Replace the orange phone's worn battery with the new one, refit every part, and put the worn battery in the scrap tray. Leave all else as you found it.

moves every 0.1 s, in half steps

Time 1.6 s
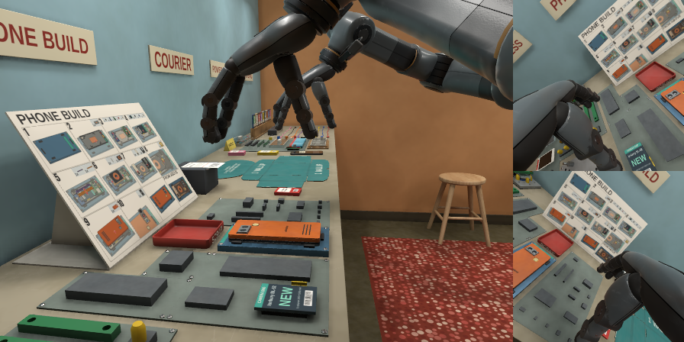C513 R527518456499600500401499515096t517487622i529606624m506607625r482607621e623492501 L501513365500600500599500485096t517513622i529394623m506393625r482393621e559506287

hold
B505500495
B518500482
B531499467
R491506505 L491506507 B537499461
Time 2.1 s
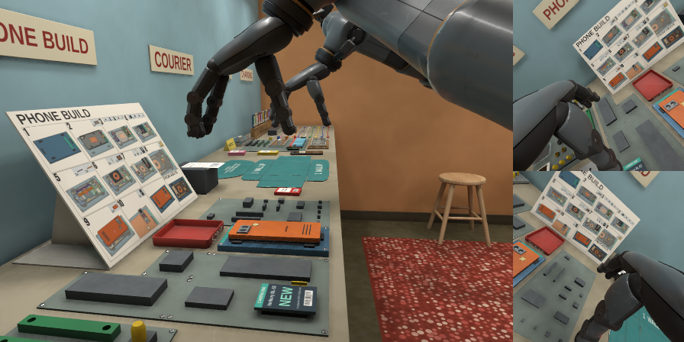C513 R524518465499600501402499521096t517487622i529606624m506607625r482607621e622492503 L493512375500600500598500479096t517513622i529394623m506393625r482393621e549506292

B531499468
B516500485
L510492491
L516490487
R512492492
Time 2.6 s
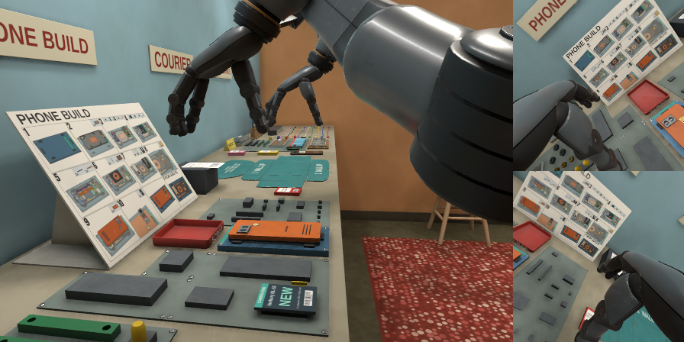C513 R523517471499600500403499525096t517487622i529606623m506607625r482607621e623492506 L488512383500600500597500475096t517513622i529394623m506393625r482393621e536506300

hold
hold
hold
hold
hold
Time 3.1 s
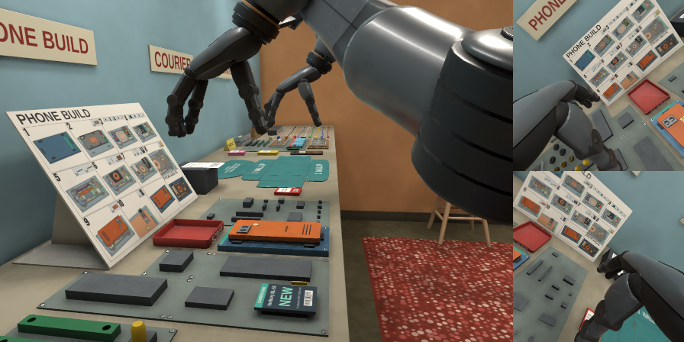C513 R522518471499600500403499525096t517487622i529606623m506607625r482607621e622492506 L487512383500600500597500475096t517513622i529394623m506393625r482393621e536506300

hold
hold
Lr500501500
Lr502518501
Lr504547491
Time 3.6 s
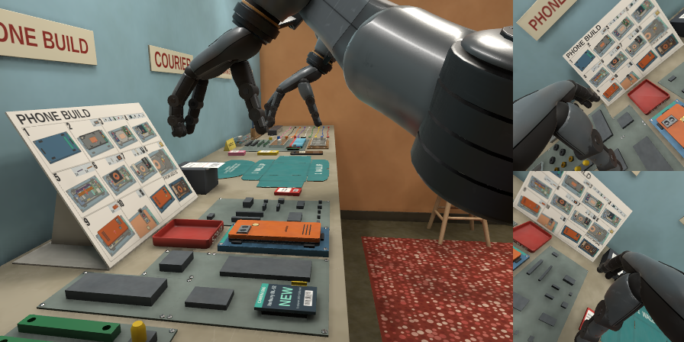C513 R521518472499600500403499525096t517487622i529606623m506607625r482607621e622492506 L487513383500600500597500475096t517513622i529394623m506393625r483405622e536506300

Lr505562462
Lr503545447
hold
hold
Lr500500495
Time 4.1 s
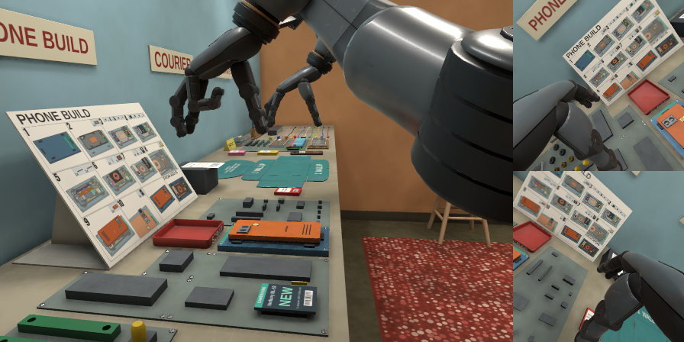C513 R521518472499600500403499525096t517487622i529606623m506607625r482607621e622492506 L487513383500600500597500475096t517513622i529394623m506393625r487460569e536506300

R502500501 Lt500498501i500502501m500502500r500499498
R512510507493500501500 L502506505500506500500t500497501
R527524513485502505500 L506512511500516500500t500482504i499508502m500509501r500500497
R546540524475504507500 L512520518500526500500t500498501i500503501m500504500r500500499
R562550528468504510500 L517526522500532500500t500501500
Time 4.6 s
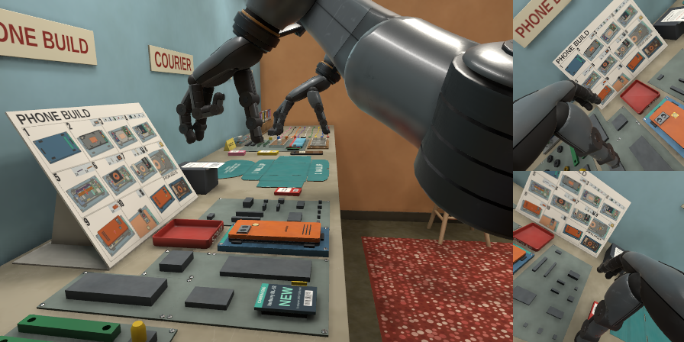C513 R528525475496599487404500527096t517487622i529606623m506607625r482607621e634489506 L488516386501600500592499462089t517505624i529399625m506399625r487460566e537508299

R566556528465504511500 L516528524502534501500r500500501
R565556527465504511500e592390434 L514530523502536501500
R544540529475506509500e554446458 L510524517502526501500
R523522523484506506500e531494487 L504514510500514500500
R514516512488502502500e519512501 L503508508500510500500
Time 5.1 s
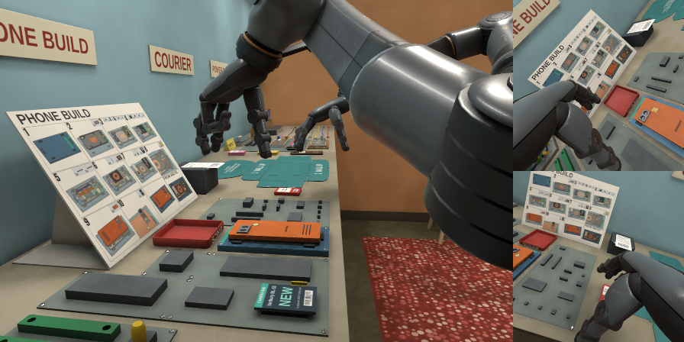C513 R540535480487593465405499530096t517487622i529606623m506607625r482607621e655470495 L491522391500600500581500441093t517508623i529398625m506399625r487460567e538512298

R515512511493502501500e520522504 L504506506500508500500
R519510512493504501500e526532506 L505506504500508500500
R515512506492502503500e525540508 L504506506500508500500
R515514506493500501500e520544508 L502508505500508500500
R515514511493500501500e524546506 L502508505500508500500
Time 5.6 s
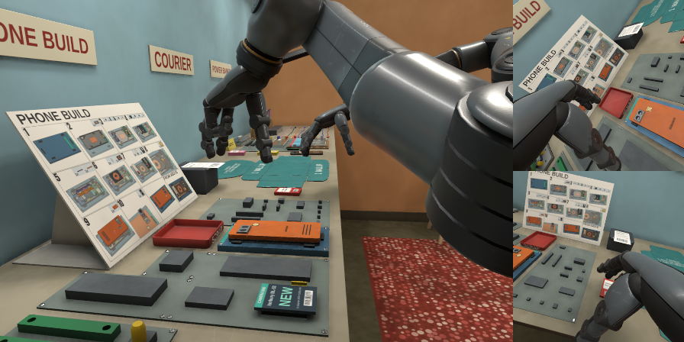C513 R544538482485590459405499532096t517487622i529606623m506607625r482607621e661479497 L492524393500600500576500435093t517508623i529398625m506399625r487460567e538513298

R515512506493502501500e521546502 L502506505500508500500
R516516502491502501500e523560501 L505510509500512500500
R517518505490500502500e527580498 L508516512501518498500
R518518508490500504500e527590492 L510518517503522499500e502508501
R514516502490500502500e520578489 L509522519502526501500e501512503
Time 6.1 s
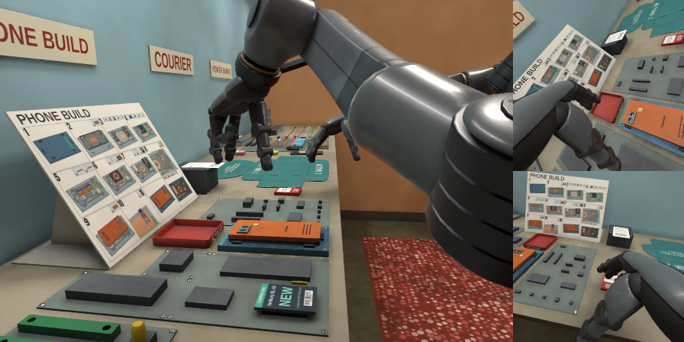C513 R549542484482585451406499533096t517487622i529606623m506607625r482607621e668497496 L494527396501600501565501424093t517508623i529398625m506399625r487460567e538515299

R507510499e507542494 L513528521500532500500
Re501516498 L514534523500536500500
L513534525502536501500
L514536528502538501500
L517536527500538500500
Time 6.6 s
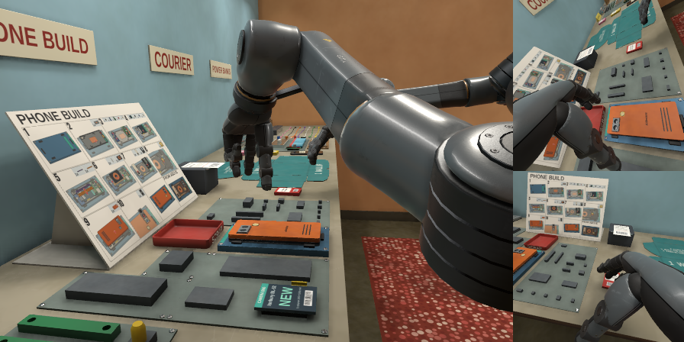C513 R549543483482585450405499533096t517487622i529606623m506607625r482607621e669502495 L498537403500600501536501407093t517508623i529398625m506399625r487460567e538520301

L517536527500538500500
L515536526502538501500
L513538525502538501500
L515542526500536500500
L514544528500536500500
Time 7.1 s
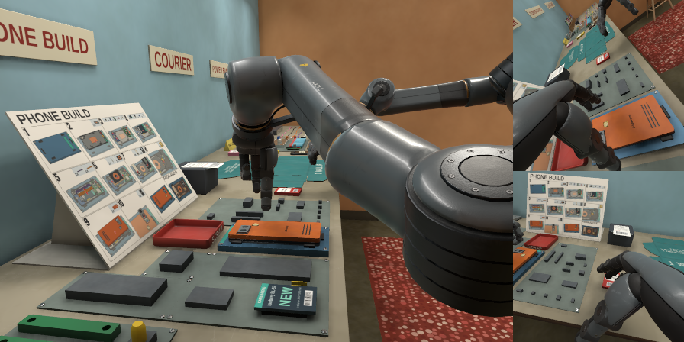C513 R549543483482585450405499533096t517487622i529606623m506607625r482607621e669502495 L502547410501600501501501400093t517508623i529398625m506399625r487460567e537524307

L513546525500536500500
L513548521500530500500
L509548515500520500500
L504538506502510501500
L502520501
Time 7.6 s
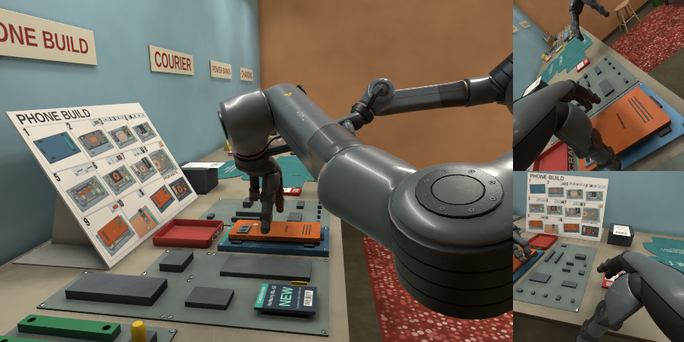C513 R549543483482585450405499533096t517487622i529606623m506607625r482607621e669502495 L504559414501600502481502402093t517508623i529398625m506399625r487460567e537528313

hold
L500500500500500500500
hold
hold
L503510499
L504520500498500499500
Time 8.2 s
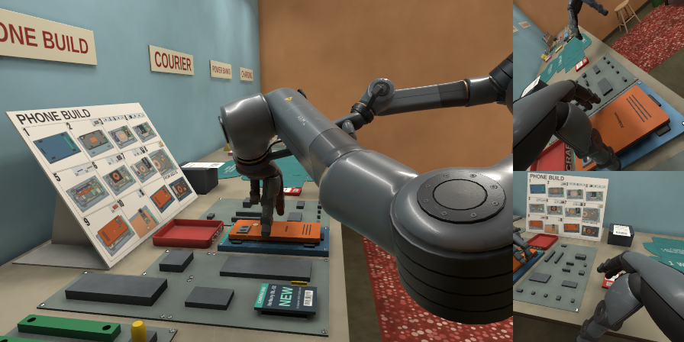C513 R549543483482585450405499533096t517487622i529606623m506607625r482607621e669502495 L505561414501600502481502402093t517508623i529398625m506399625r487460567e537529313

L503524499
L500518500
hold
L501502498
hold
hold
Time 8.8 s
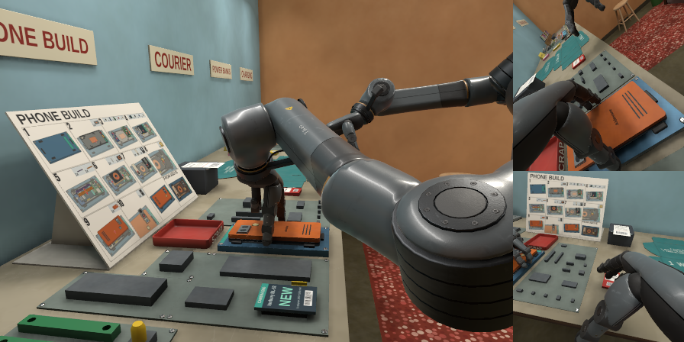C513 R549543483482585450405499533096t517487622i529606623m506607625r482607621e669502495 L505564414501600501481501402093t517508623i529398625m506399625r487460567e538531313

Lt500496500i500502500m500503500
Lt500494500i500504500m500505500
L500500500t500494500m500505500
Lt500495500i500503500m500505500
Lt500495500i500504500m500505500
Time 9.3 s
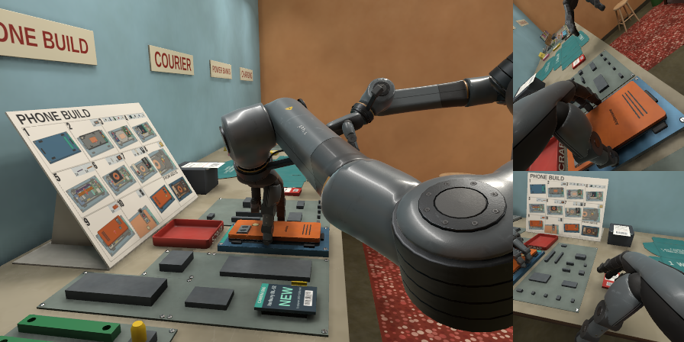C513 R549543483482585450405499533096t517487622i529606623m506607625r482607621e669502495 L505564414501600501481501402080t517501624i528403625m506405625r487460567e538531313

Lt500497500m500505500
Lt499500500i500503500m500505500
Li500503499m500499500
Li500503500m500499500
Lt500497501i500499500m500501500
Lt501479501i500507501m500510500r500500499
Lt502460497i499518501m500519498r500500497
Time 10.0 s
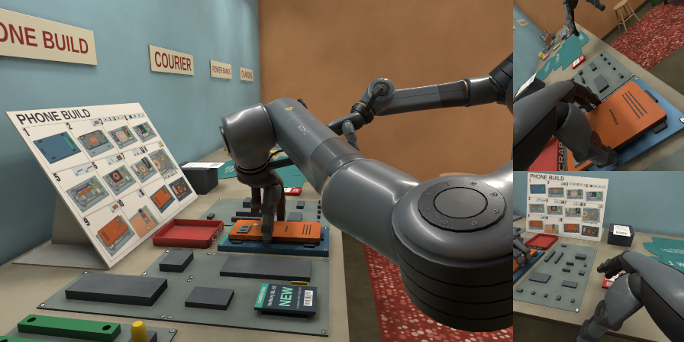C513 R549543483482585450405499533096t517487622i529606623m506607625r482607621e669502495 L505564414501600501481501402076t517500624i528407625m506407625r487460566e538531313

Lt504448490i498525499m500525495
Li498525499m500525495r500500497
Lt504450490i498525499r500500497
Li498525499r500500497
Li498525499r500500497
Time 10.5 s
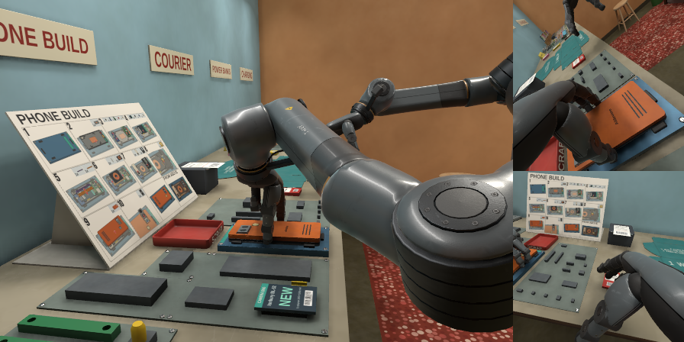C513 R549543483482585450405499533096t517487622i529606623m506607625r482607621e669502495 L505564413501600501481501402073t516497624i528408625m506408624r487460561e538531313

hold
Li498525499r500499497
hold
hold
L499496502i498525499r500499499
L499492502
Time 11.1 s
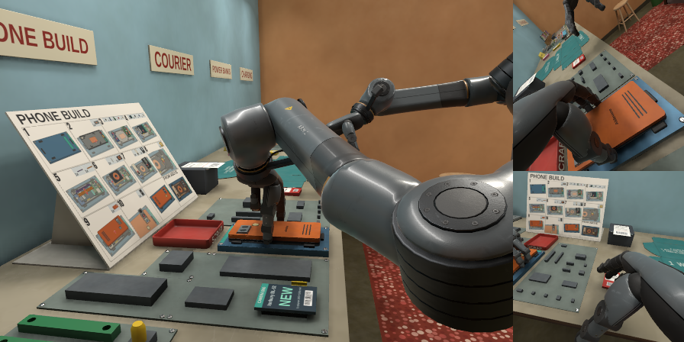C513 R549543483482585450405499533096t517487622i529606623m506607625r482607621e669502495 L505564414502600501481501402073t516498624i528408625m506408624r487458557e538531313

L499488502
L500486500
L502482501
L501478503
L500480500
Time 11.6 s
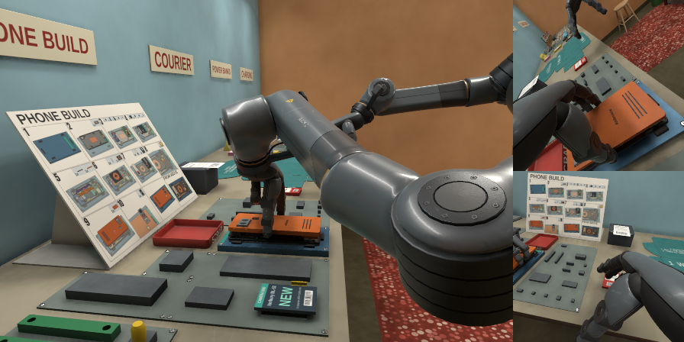C513 R549543483482585450405499533096t517487622i529606623m506607625r482607621e669502495 L505560414501600501481502402073t516497624i528408625m506408624r487458557e537530313

L498482499
R498500499 L499488497
hold
hold
hold
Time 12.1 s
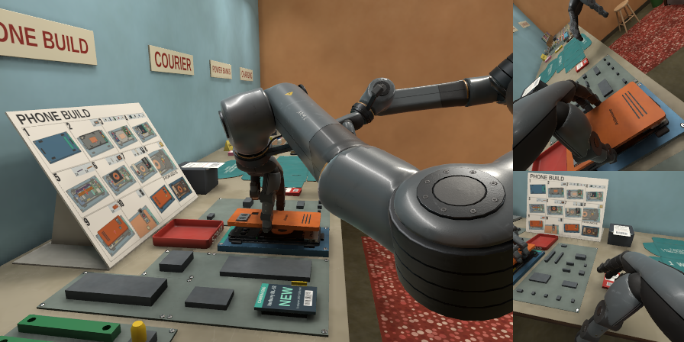C513 R549543483482585450405499533096t517487622i529606623m506607625r482607621e669502495 L505558414501600501481502402073t516497624i528408625m506408624r487458557e537529313

L497492481
L493482460
L486482429
L481492405499498497500
L476508395t506451491m500526496r500499499
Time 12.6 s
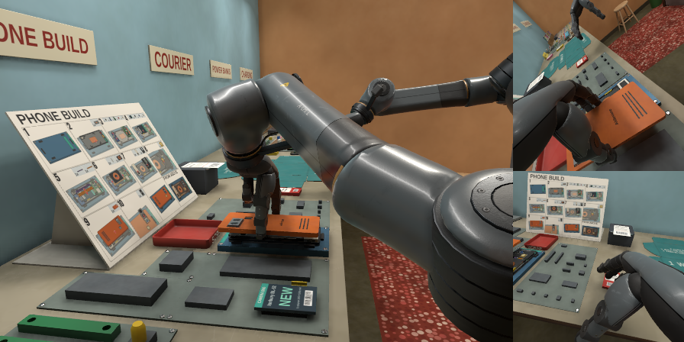C513 R549543483482585450405499533096t517487622i529606623m506607625r482607621e669502495 L501556397502600501482501402073t516497624i528408625m506408624r487458557e540527303

L477520399499500497500e529494434
L486540434
L494554472
L499548493
L500530500
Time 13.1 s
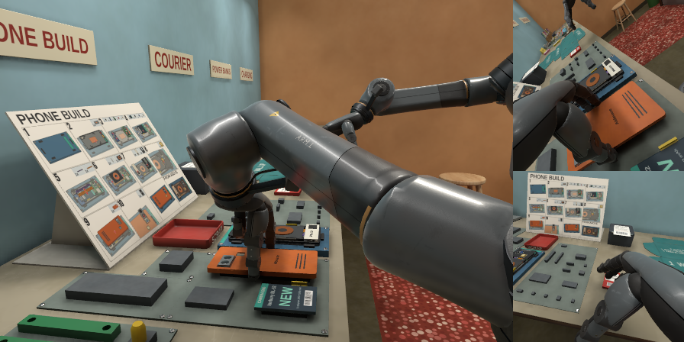C513 R549543483482585450405499533096t517487622i529606623m506607625r482607621e669502495 L499566385503600501482501402073t517498624i528408625m506408625r486457556e545530293

L500514500
hold
hold
hold
R500500500 Lt502474499i499513501m500513499
Lt499500500i500500501m500501500
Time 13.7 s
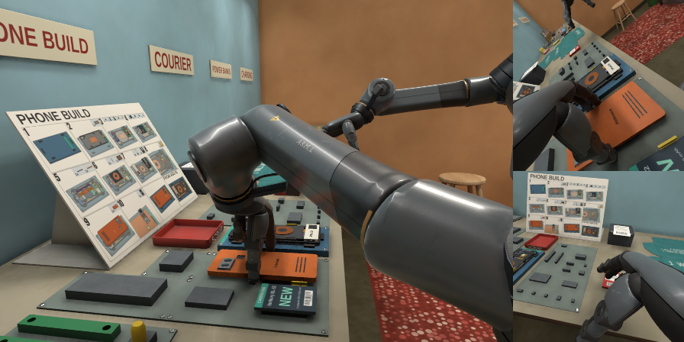C513 R549543483482585450405499533096t517487622i529606623m506607625r482607621e669502495 L499567385503600501482501402074t517498624i528407625m506408624r486457556e546530293

Lt500501500i500499500m500499500
Lt500501500i500499500m500498500
Lt500501500i500498499m500498500
Lt500501500i500497500m500497500
Lt500507500i501492500m500491501r500502504
Lt501508499i501494500m500489500r500503506
